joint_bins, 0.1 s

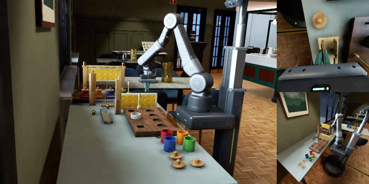R joints 50 38 94 0 47 -139, 305 -396 71, 0 0 -100, 100 -1 0, 4. Torso joints 448. Base. Camera 819 1559 503, -22 -95 -22, -98 21 4

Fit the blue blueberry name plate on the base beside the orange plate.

122 116 133 128 134 134 0 128 128 128 128
